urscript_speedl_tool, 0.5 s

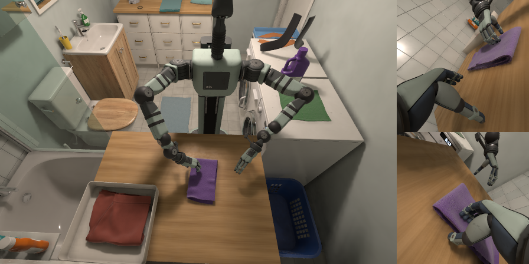R -34 973 454, 4 100 0, 99 -4 -12, 44, tips 13 11 104, 18 67 105, 4 68 105, -11 68 102. L 230 935 443, -26 92 -29, 62 39 68, 81, tips 13 10 103, 17 -88 104, 4 -90 106, -11 -91 102. Base. Camera 1821, 0 81 58, 100 0 0

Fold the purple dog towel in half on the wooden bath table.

speedl(in_tool([0.000, 0.006, 0.005, -0.07, -0.01, 0.00]), a=5) # right
rq_move(116) # right
set_thumb([0.000, 0.000, 0.000]) # right
set_index([0.000, 0.000, 0.000]) # right
set_middle([-0.002, 0.001, 0.002]) # right
set_ring([0.000, 0.000, 0.000]) # right
speedl(in_tool([0.000, 0.000, 0.000, 0.00, 0.00, 0.00]), a=5) # left
rq_move(1) # left
set_thumb([0.000, 0.000, 0.000]) # left
set_index([0.000, 0.000, 0.000]) # left
set_middle([0.000, 0.000, 0.000]) # left
set_ring([0.000, 0.000, 0.000]) # left
set_base([0.000, 0.000, 0.000])
